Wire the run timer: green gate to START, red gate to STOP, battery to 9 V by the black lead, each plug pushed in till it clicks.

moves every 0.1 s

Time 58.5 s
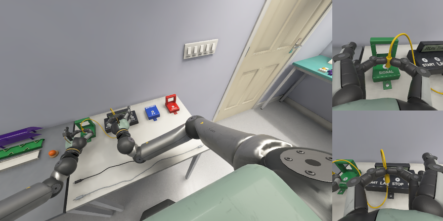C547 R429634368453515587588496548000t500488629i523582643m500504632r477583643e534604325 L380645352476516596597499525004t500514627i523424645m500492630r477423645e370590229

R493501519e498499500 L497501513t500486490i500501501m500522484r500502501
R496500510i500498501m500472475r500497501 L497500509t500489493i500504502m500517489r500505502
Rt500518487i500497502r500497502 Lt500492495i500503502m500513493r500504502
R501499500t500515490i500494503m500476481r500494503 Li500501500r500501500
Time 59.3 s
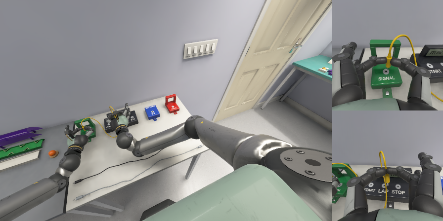C547 R427635373453514587588495548000t500488630i523575646m500504632r477576646e533604325 L378646356473515595596499527005t500515628i523424646m500492631r477424646e372592232

R503498500 L503499500i500498499r500498499
Ri500502499r500501499
hold
hold
L501500500
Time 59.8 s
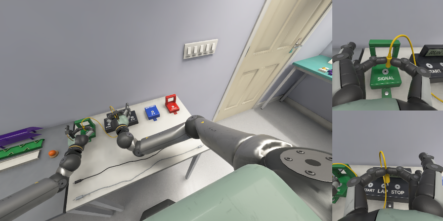C547 R427635374453514587588495548000t500488630i523577645m500504632r477576645e534604325 L379646356473515595596499527005t500515628i523423645m500492631r477423645e372592232

L500502500501500500500
L500504500502500500500
L500504500502500501500
L500504500502500501500
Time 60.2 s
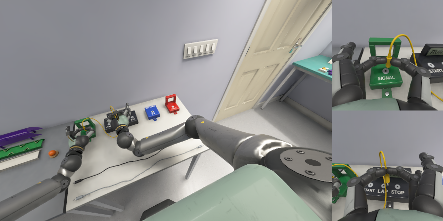C547 R427635374453514587588495548000t500488630i523577645m500504632r477577645e534604325 L378648357473513595596499527005t500515628i523423645m500492631r477423645e373594233

L500504500502500500500
L500504500502500500500
L500504501
L500504501
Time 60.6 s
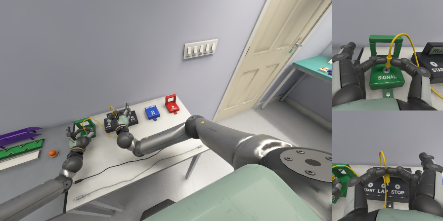C547 R427635374453514587588495548000t500488630i523577645m500504632r477577645e534604325 L378650357473510596596499527005t500515628i523423645m500492631r477423645e375596234

L500503502
L501503503
L501504502
L502504499t500490493m500517489
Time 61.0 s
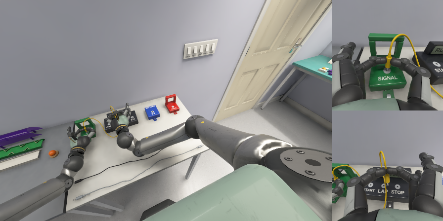C547 R427635374453514587588495548000t500488630i523577645m500504632r477577645e533604326 L377652358473510596596499527005t500514628i523423645m500492631r477423645e376598235

L503503497t500488492m500520487e503507496
L503504496t500486490m500522484
L503506497t500484489m500525481
L502507498t500483487m500527478
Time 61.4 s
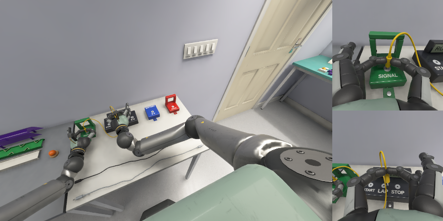C547 R427635374453514587588495548000t500488630i523577645m500504632r477577645e533604326 L377653358473510596596499527005t500514627i523423645m500492631r477423645e376599234

L502507498t500482487m500528477
L503509498
L503511497
L503512497
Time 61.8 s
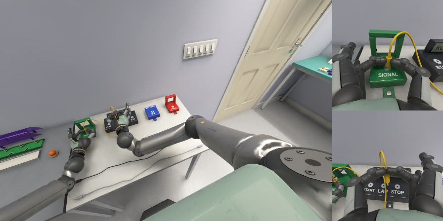C547 R427634374453514587588495548000t500488630i523577645m500504632r477577645e533604326 L377653358473509596596498527004t500514627i523423645m500492631r477423645e377600234

L503514497
L503515496t500483488m500529475
L503513497
hold
